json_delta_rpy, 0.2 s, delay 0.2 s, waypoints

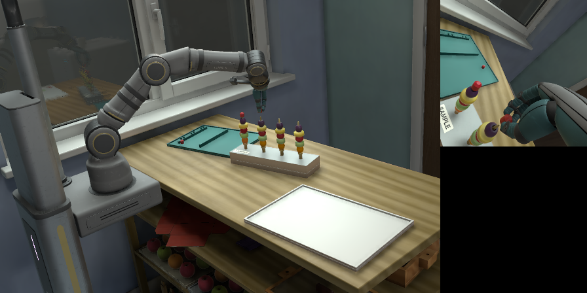R 593 -120 210, -4 6 -100, 82 57 0, 6, tips 13 30 104, 21 50 105, 5 48 105. Base. Camera -479 -1388 746, 53 76 -37, 79 -61 -12

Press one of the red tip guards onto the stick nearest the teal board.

{"arm": {"position": {"x": -1.3, "y": -1.0, "z": -14.1}, "rotation": {"roll": 2.8, "pitch": -4.8, "yaw": -0.1}, "grip": 0.00, "thumb": {"thumb_x": 1.3, "thumb_y": 12.4, "thumb_z": -4.1}, "index": {"index_x": -1.5, "index_y": -6.7, "index_z": -2.4}, "middle": {"middle_x": 0.6, "middle_y": -5.5, "middle_z": -2.0}}, "base": {"forward": 0.0, "left": 0.8, "turn_left": 0.0}}
